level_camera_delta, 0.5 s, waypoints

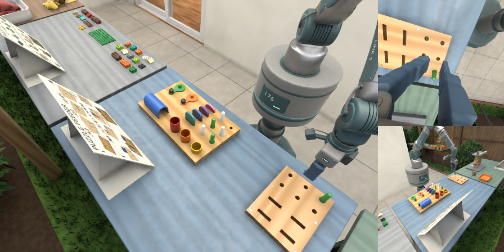R 400 595 315, 4 100 2, 75 -4 66, 27. Base. Camera 729, 1 78 63, 100 -1 0

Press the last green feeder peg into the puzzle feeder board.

R558521452499499499500 B499500500
